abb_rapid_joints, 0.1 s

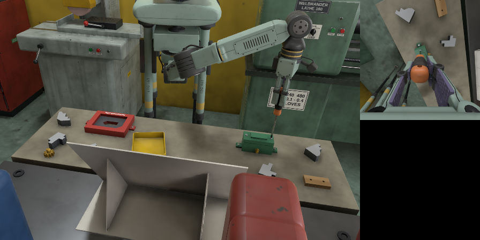R joints -3 116 -71 69 -70 115 22, 623 361 1124, 0 0 -100, 86 -52 0, 31. Torso joints 617. Base. Camera 1521 4 1594, -84 2 -54, 0 100 3
MoveAbsJ [-2.9,116.2,-70.9,69.4,-70.1,115.2,22.3], vmax, fine, tool0;
g_MoveTo 31.0;
Set_torso [616.7];
Set_base [0.0,0.0,0.0];

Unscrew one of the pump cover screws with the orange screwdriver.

MoveAbsJ [-3.0,115.8,-71.0,69.1,-70.1,115.4,-8.4], vmax, fine, tool0;
g_MoveTo 21.8;
